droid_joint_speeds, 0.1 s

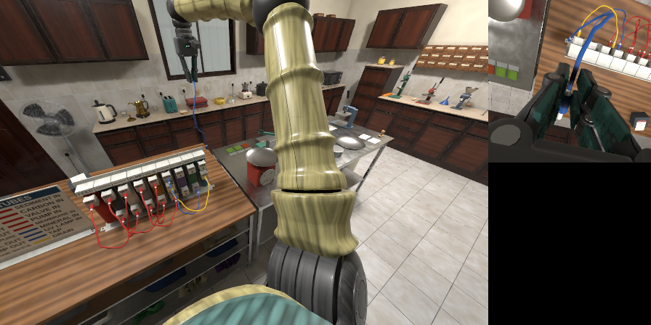R joints 151 31 7 59 -31 -91 12, 792 -586 710, 0 0 -100, 37 93 0, 13. Torso joints 823. Base. Head -53 37. Camera 103 -71 843, 48 -64 -60, -80 -60 0

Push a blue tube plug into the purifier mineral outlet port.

[0.00, 0.00, 0.00, 0.00, 0.00, 0.00, 0.00, 1.00, 0.000, 0.000, 0.000, 0.00, 1.18, 0.36]
